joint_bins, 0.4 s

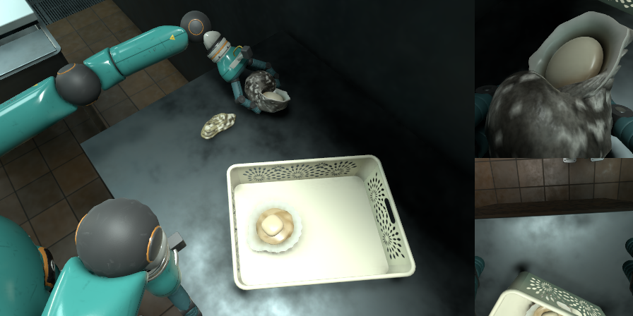R joints 36 146 25 108 -32 91 131, 371 -237 1043, 0 0 -100, 0 100 0, 126, tips 0 -75 146, 12 74 147, -12 74 147. L joints 121 34 -50 27 -71 66 -151, 794 10 936, 34 -74 -58, -94 -33 -12, 66, tips 0 47 145, 12 -38 147, -12 -33 146. Torso joints 299. Camera 411 -362 1563, 30 38 -88, 79 -62 0

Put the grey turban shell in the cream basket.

128 128 128 128 128 128 128 255 128 128 128 128 128 128 128 128 128 147 121 128 101 129 141 122 104 128 128 128 128 128 128 128 127 129 128
